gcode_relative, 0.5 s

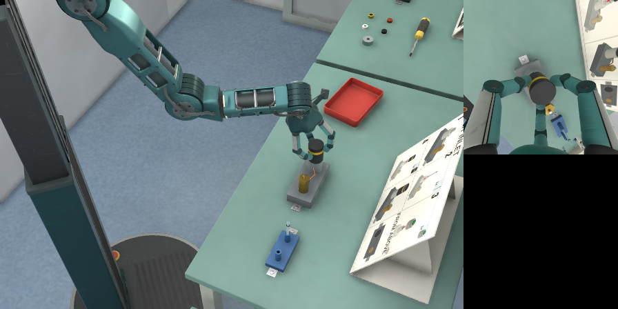R 559 -115 113, 29 -19 -94, -9 -98 17, 38, tips 0 -27 152, 24 14 152, -24 14 152. Base. Camera 85 -1066 1272, 16 65 -75, 95 -30 -5

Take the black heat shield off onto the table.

G91 G1 X-0.3 Y0.0 Z42.1 A0.0 B0.0 C0.0 S23.0
M100 (index) 0.2 0.9 0.4
